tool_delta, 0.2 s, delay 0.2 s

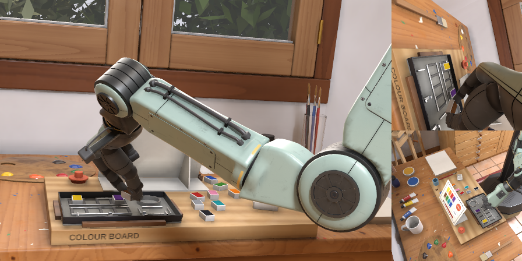R -95 318 997, 40 85 34, -65 0 76, 13, tips 19 34 148, 21 77 150, 8 54 75, -14 51 67. Base. Camera 397, 2 20 98, 100 -9 0

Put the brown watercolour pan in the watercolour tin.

R545532474518500529487t502515496i502485496m500500500r500500500 B500500500
